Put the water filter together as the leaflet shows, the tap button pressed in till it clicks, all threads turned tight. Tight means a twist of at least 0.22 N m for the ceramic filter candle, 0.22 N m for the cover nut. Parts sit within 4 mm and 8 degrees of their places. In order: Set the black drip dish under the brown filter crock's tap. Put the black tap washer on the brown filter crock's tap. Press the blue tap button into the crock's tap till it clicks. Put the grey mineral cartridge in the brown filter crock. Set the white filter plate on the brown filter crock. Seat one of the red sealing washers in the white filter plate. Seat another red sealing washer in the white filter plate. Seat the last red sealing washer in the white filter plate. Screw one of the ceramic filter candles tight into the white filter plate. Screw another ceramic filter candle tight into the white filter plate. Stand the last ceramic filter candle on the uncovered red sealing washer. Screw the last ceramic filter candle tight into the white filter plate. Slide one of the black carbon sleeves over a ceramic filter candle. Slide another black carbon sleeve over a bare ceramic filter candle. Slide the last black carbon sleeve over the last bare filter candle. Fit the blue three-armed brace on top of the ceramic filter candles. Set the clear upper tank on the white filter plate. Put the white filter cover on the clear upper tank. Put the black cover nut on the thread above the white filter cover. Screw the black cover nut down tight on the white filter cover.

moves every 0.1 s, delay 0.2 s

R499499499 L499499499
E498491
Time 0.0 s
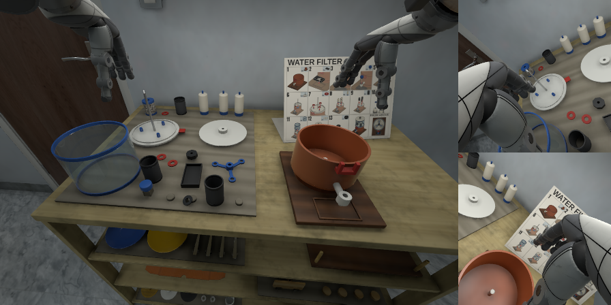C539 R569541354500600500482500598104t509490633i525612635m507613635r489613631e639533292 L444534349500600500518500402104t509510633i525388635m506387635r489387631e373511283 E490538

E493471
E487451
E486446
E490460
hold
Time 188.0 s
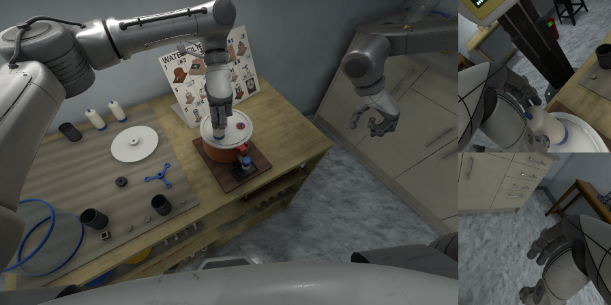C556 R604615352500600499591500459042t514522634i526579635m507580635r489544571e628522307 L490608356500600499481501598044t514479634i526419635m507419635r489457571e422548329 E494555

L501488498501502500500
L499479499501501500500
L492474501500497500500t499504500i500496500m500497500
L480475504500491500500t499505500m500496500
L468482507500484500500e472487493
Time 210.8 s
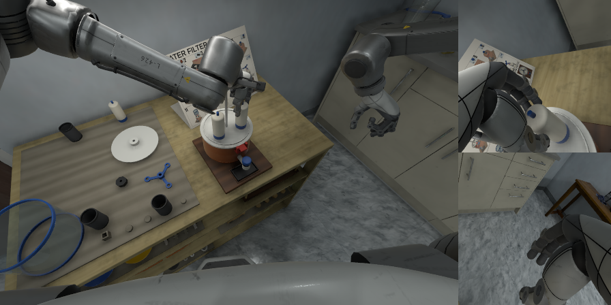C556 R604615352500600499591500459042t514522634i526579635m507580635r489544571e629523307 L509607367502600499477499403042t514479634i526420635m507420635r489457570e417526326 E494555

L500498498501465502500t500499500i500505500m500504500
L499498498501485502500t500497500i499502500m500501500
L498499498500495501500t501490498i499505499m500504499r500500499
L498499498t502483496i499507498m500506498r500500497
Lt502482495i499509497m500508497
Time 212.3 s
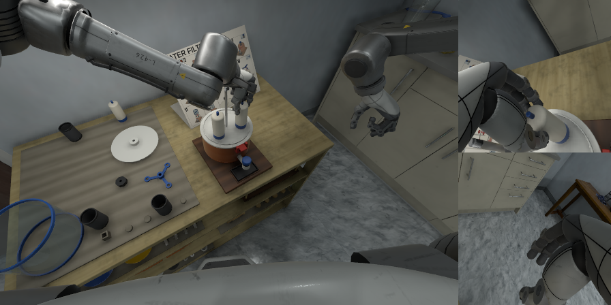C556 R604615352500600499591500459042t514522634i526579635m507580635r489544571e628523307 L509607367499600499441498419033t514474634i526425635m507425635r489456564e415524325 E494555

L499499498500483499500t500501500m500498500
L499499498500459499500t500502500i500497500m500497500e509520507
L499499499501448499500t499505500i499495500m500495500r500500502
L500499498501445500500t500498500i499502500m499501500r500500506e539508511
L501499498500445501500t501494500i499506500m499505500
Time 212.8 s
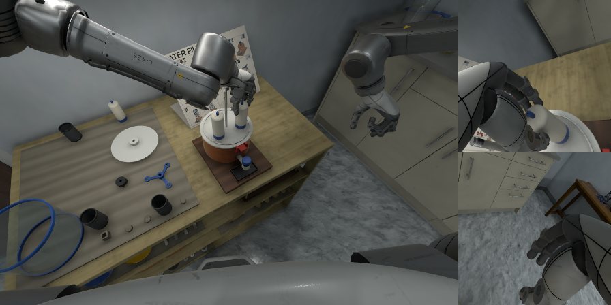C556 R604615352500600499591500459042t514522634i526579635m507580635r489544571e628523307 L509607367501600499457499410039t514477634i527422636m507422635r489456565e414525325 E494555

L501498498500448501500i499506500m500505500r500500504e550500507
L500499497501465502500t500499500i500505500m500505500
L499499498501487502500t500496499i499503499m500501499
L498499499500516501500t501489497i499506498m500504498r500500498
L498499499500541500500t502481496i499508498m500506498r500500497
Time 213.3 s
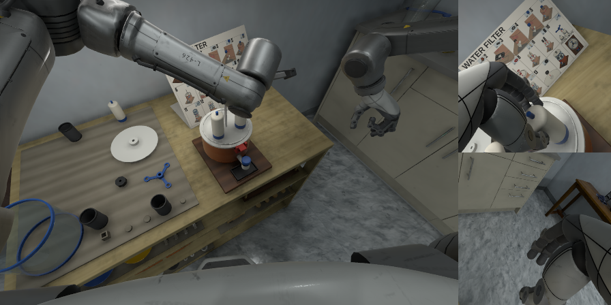C556 R604615352500600499591500459042t514522634i526579635m507580635r489544571e628522307 L509607367501600500537500407035t514476635i526425636m507424636r489456571e433526329 E494556

L498499499500552500500t502481495i499509498m500507498r500500497e456499493
L498499499500555500500t501485497i499507499m500506499r500500498
L499499499500555499500t500495499i499503499m500502499r500500501e466496491
L499499500500553499500t500501500i499500500m500500499r500500502
L499499500500535498500t500502500m500499500
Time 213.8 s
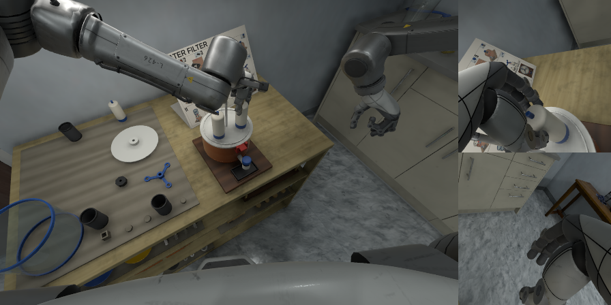C556 R604615352500600499591500459042t514522634i526579635m507580635r489544571e628522307 L509607367499600499459499409033t515474634i526425636m507425635r489456568e418526327 E494556

Li500499500m500499500
L499499499500484499500t500501500m500498500e501507502
L499499498500459500500t500502500i500497500m500497500
L499499498500447500500t499504500i500496500m500497500e526515510
L499499498501445500500t500498500i500502500m500500501r500500501
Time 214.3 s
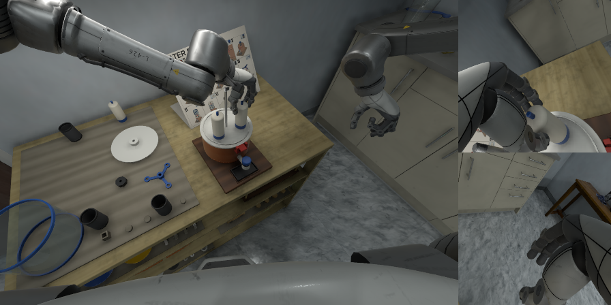C556 R604615352500600499591500459042t514522634i526579635m507580635r489544571e628523307 L509608368500600499440499420037t514477634i526423636m507423635r489456570e412523324 E494555

L500499498501445501500t501494500i500506500m500504501e548503510
L500498498501448501500t501494500i500506500r500500501
L500498498501465501500t500499500i500502500m500505500
Lt500496499i500503499m500502499
L498499498500516501500t501489498i499506498m500504498r500500498e492495498
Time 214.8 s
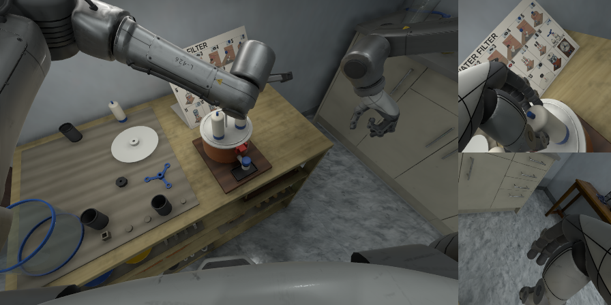C556 R604616352500600499591500459042t514522634i526579635m507580635r489544571e628523307 L509608367502600500532499405035t514475634i526424636m507424636r489456571e430528329 E494555

L498499499500541501500t502482496i499509498m500507497r500500497
L498499499500552500500t502482496i499509498r500500497
L498499499500554499500t501486497i499507498m500506498r500500498e457499491
L499499499500555499500t500495499i499503499m500502499r500500501
L499499499500553499500t500501500i499500500m500499500r500500502
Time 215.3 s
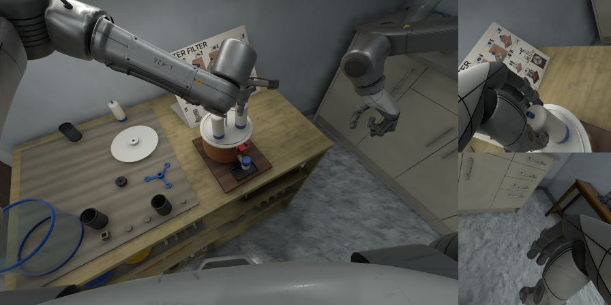C556 R604615352500600499591500459042t514522634i526579635m507580635r489544571e628522307 L509607367500600499479499402032t515474634i526425635m507425635r489456568e422527328 E494556

L499498499500536499500t500502500i500499500e492487495
Lm500499500
L499499499500484499500t500501500i500499500m500499500
L499499498500459499500t500503500i500498500m500497500e511519507
L499499498501447499500t499504500i500496500m500496500
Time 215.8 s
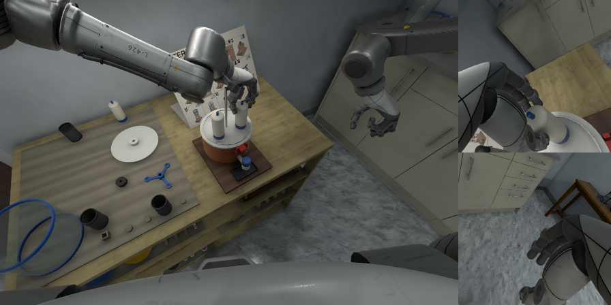C556 R604615352500600499591500459042t514522634i526579635m507580635r489544571e628523307 L509607367499600499428499431036t514476634i526423635m506423635r489456570e412522324 E494555

L500499498501445500500t500498500i500501500m500501500r500500502e537505510
L500499498500445501500t501494500i500505500m500505500
L500498498500447501500t501494500i500505500m500505500
L500498498501465502500t501495500i500505500m500505500e537503505
L499499498501485502500t500496499i499502499m500501499
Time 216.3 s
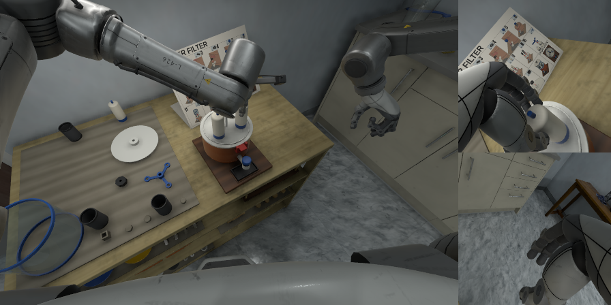C556 R604615352500600499591500459042t514522634i526579635m507580635r489544571e628522307 L509607367502600499517498402035t514475634i526424636m506424635r489456571e425528328 E494556

Lt501490498i499505499m500504499r500500497
Lt501483496i498508498m500507497
Lt501483496m500508497r500500497
L499499499500499500500t501483496i498510498m500509497r500500497
Lt501483496i499510498r500500497
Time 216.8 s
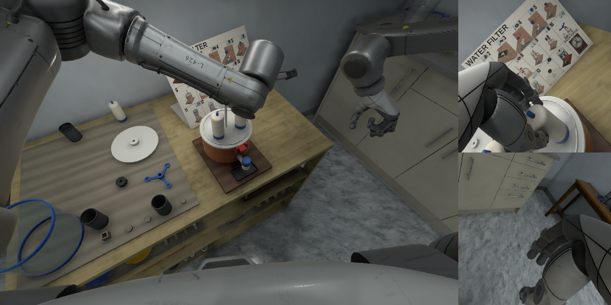C556 R604615352500600499591499459042t514522634i526579635m507580635r489544571e628523307 L509608367501600500539500408033t515473634i526424636m507425635r489456569e434529330 E494555

L499499499500502500500t501483496r500500497
L499499499500521500500t501483496r500500497
L499499499500542500500t501483496r500499497e464496495
L498499499500552500500t501483496r500499497
L499499499500555499500t501486496i499507498m500506498e457500491
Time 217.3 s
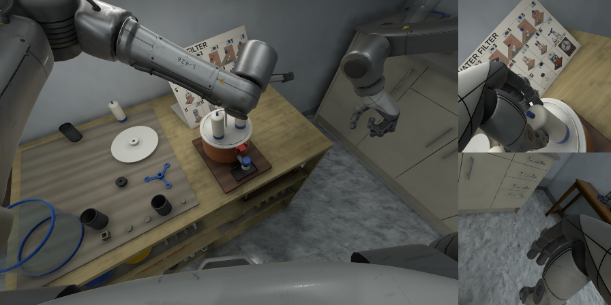C556 R604615352500600499591500459042t514522634i526579635m507580635r489544571e628523307 L509608367500600499519499402032t515474634i526425635m507425635r489456564e430529329 E494555

L499499499500555499500t500495499i499503499m500502499r500501500
L499499499500552499500t500501500i500499500m500499500r500501502e480488492
L499499499500535498500
Lt500501500
L499499499500484499500t500501500i500499500m500499500
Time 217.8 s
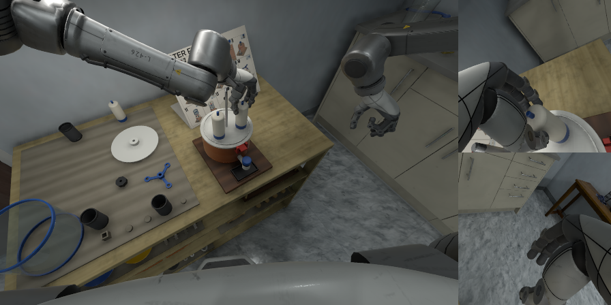C556 R604615352500600499591500459042t514522634i526579635m507580635r489544571e629523307 L509608367499600499429499429035t514475634i526424635m506424635r489456563e413524325 E494555

L499499499500459500500t500502500i500497500m500497500e511517507
L499499498500447500500t499505500i500495500m500494500r500500502
L500499498501445500500t500498500i499502500m500501500r500500507e537506510
L500499498501445500500t501494500i499506500m500504500
L500498498501447501500t501494500i500506500e550502508
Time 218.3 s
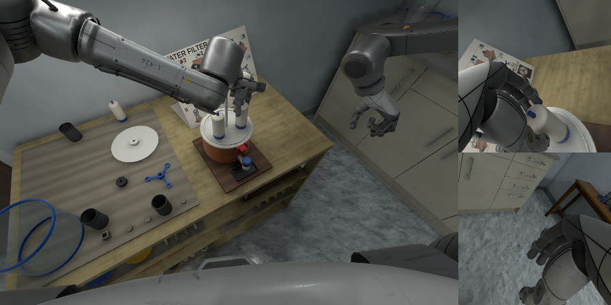C556 R604615352500600499591500459042t514522634i526579635m507580635r489544571e629523307 L509608367501600498477499403043t514479634i526420636m506420635r489456565e416528326 E494555

L500498498501465502500t500499500i500502500m500504500
Lt500497499i500502499m500501500
L498499499500516501500t501490498i499506499m500503499r500500499
L498499499500541500500t502483496i499508498m500506498r500500497e467500496
L498499499500552500500t502481495i499509498m500507497
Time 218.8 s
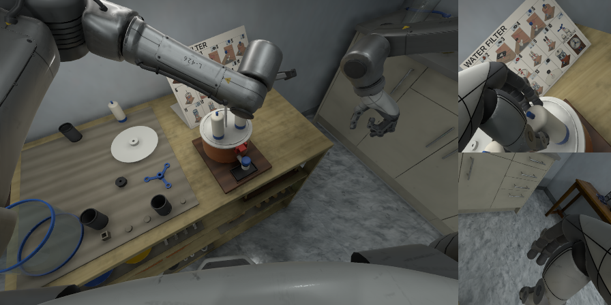C556 R604615352500600499591500459042t514522634i526579635m507580635r489544571e627523307 L509608367501600500534500406035t514475634i526424636m506424635r489456571e433529329 E494555

L498499499500555500500t501485497i499507498m500506498e459499491
L499499499500555499500t500495499i499503499m500502499r500500501e465494490
L499499499500553499500t500501500i499500500m500499500r500500502
L499499500500536498500t500502500i500499500
L499498500500512498500m500499500
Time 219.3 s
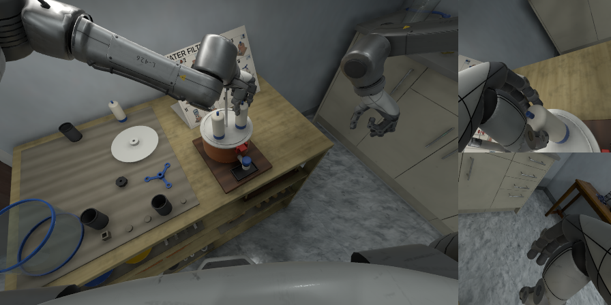C556 R604615352500600499591500459042t514522634i526579635m507580635r489544571e628523307 L509608367499600499441499419033t515474634i526424635m506424635r489456569e414527326 E494556

L499499499500483499500t500501500i500499500m500499500e502508502
L499499498500459500500t500503500i500497500m500497500
L499499498500448500500t499505500i500496500m500496500e526515510
L500499498501445500500t500499500i500501500m501501500r500500501e539508511
L500499498501445500500t501494500i500505500m500504500
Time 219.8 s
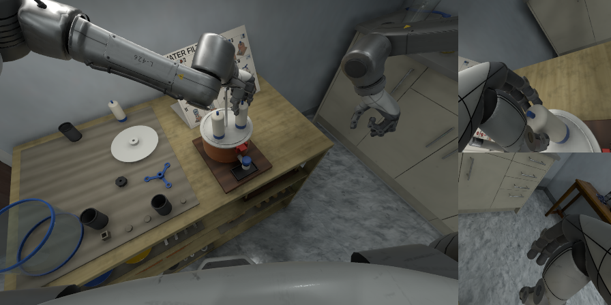C556 R604615352500600499591500459042t514522634i526579635m507580635r489544571e629523307 L509607367501600499457499410040t514478634i526422635m506422635r489456570e413527325 E494556

L500499498501448501500t501494500i500505500e550504508
L500499498500465502500t501495500i500505500m500504500
Lt500499500i500501500m500499500
L498499498501516501500t500493498i499503499m500502499r500500499
L498499499501541500500t501486497i499506498m500506498r500500497e465496495
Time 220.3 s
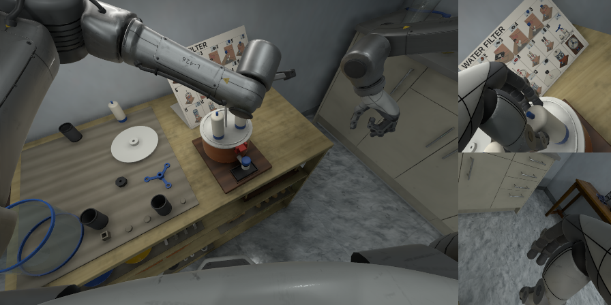C556 R604615352500600499591500459042t514522634i526579635m507580635r489544571e628523307 L509608367502600500537499407035t514475634i526425636m507424635r489456571e432530330 E494555

L498499499500552500500t501482496i499509498m500508498
L498499499500555500500t501486497i499507498m500506498e458499491
L499499499500556499500t500496499i499502499m500502499r500500501
L499499499500553499500t500501500i500499500m500499500r500500502e477487491
L499499500500535499500t500502500
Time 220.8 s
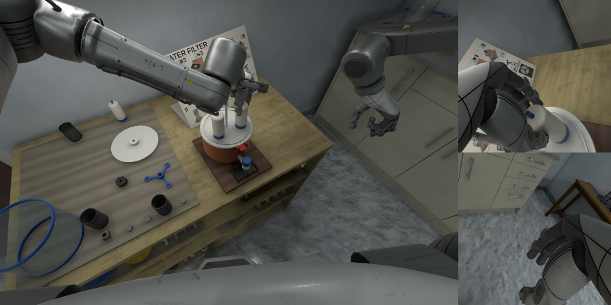C556 R604615352500600499591500459042t514522634i526579635m507580635r489544571e628523307 L509608367499600499459499409033t515474634i526425635m507425635r489456568e418528327 E494556

L499498500i500499500m500499500
L499499498500484499500t500501500i500499500m500498500
L499499498500459499500t500503500i500497500m500497500e510520507
L499499499500448499500i500497500m500497500
L499499498500445500500t500499500i500501500m500501500r500500501e537506510
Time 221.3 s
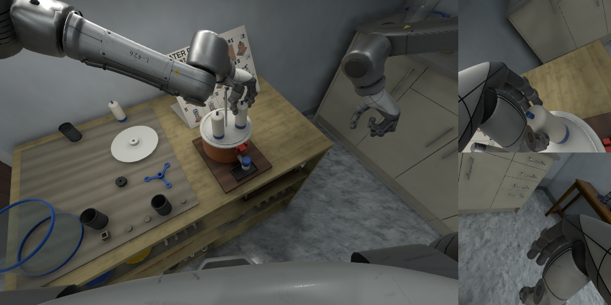C556 R604615352500600499591500459042t514522634i526579635m507580635r489544571e628523307 L509608367500600499440499420038t514476634i526423635m506422635r489456570e412525325 E494556

L500499498501445501500t501495500i500504500m500504500
L501498498501448502500e549501508
L500498498501465502500t501496500i500504500m500504500
L499499498501484501500t500499500i499500500m500499500
Lt500494499i499503499m500503499r500500499
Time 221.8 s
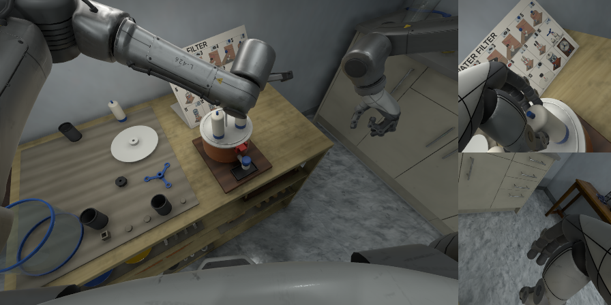C556 R604615352500600499591500459042t514522634i526579635m507580635r489544571e628523307 L509608367502600499532499405035t514475634i526424635m507424635r489456571e429530329 E494556

Lt501487497i499505499m500506498r500500497
L499499499500500501500t501483496i499508498m500508498
Lt501484496r500500497
L499499499500502500500t501484496i499509498m500508498r500500497
L499499499500521500500t501484496r500500497
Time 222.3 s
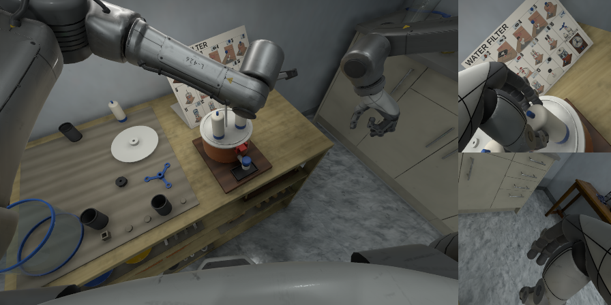C556 R604615352500600499591500459042t514522634i526579635m507580635r489544571e628523307 L509608367501600500539500408033t515473634i526424635m507425635r489456568e434530330 E494555

L499499499500542500500t501484496r500500497e463497495
L498499499500552499500t501484496r500499497
L499499499500554499500t501487497i499507499m500506498e457500491
L499499499500555499500t500495499i500503499m500502499r500500501
L499499499500553499500t500501500i500499500m500499500e479488492
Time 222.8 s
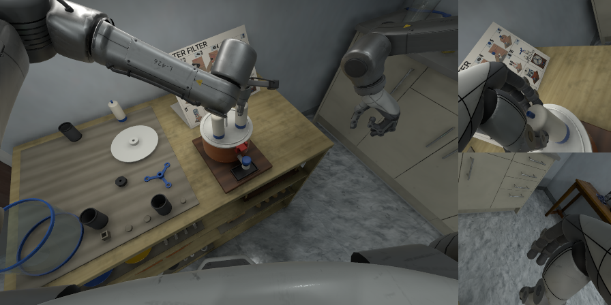C556 R604614352500600499591500459042t514522634i526579635m507580635r489544571e628522307 L509607367500600499479499402032t515473634i526425635m507425635r489456564e421529328 E494556

L500499499500536498500
L500499499500513498500t500501500i500499500
L498499499500484499500i500499500m500499500
L498499499500459500500t500502500i500497500m500497500e510516506
L499499498500447500500t500503500i500497500m500496500
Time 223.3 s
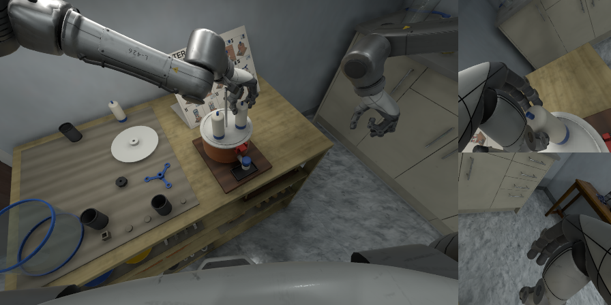C556 R604615352500600499591500459042t514522634i526579635m507580635r489544571e628523307 L509608368500600499428499430036t514476634i526423635m507424635r489456565e411525324 E494556

L501499498500445500500t500499500i499501500m500501500r500501506e538507511
L501499498501445500500t501495500i500504500m500504500
L500498498501448501500t501495500e549503508
L499499497501465502500t500501500i500504500m500504500
Lt500497500i499500500m500501500
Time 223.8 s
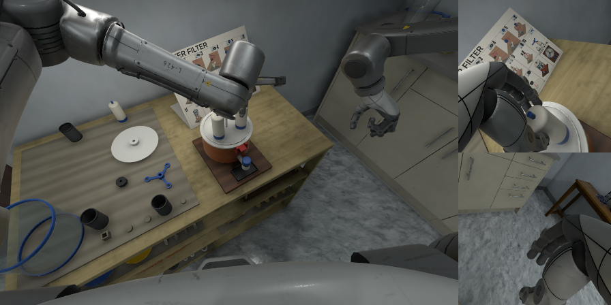C556 R604615352500600499591500459042t514522634i526579635m507580635r489544571e628523307 L509608367502600499517499401036t514475634i526423635m507424635r489457570e424531329 E494555

L499499499500516501500t501490498i499503499m500504499r500499498
L498499499500541500500t502483497i499506499m500506498r500500497e466497495
L498499499500552500500t501484497r500500497
L498499499500555500500t501488497m500505498r500500498e458499491
L499500500500555499500t500496499i500502499m500502499r500499500
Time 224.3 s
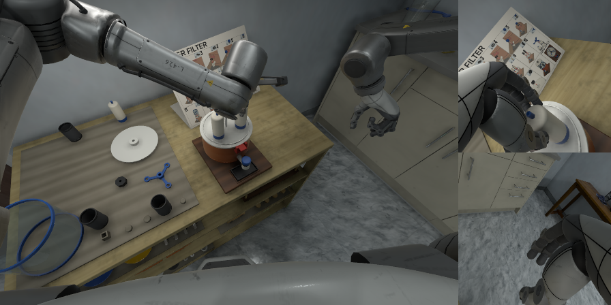C556 R604615352500600499591500459042t514522634i526579635m507580635r489544571e628522307 L509607367500600499499499400033t515474634i526424635m507425635r489456569e426529329 E494555

L499500500500552499500t500502500i500500499m500501500r500500502e479488492
L499499499500535498500i500499500m500499500r500500502
Lt500502500i500499500m500499500
L499499498499484499500i500499500m500498500
L499499498500459500500t500503500i500497500m500497500e513518507
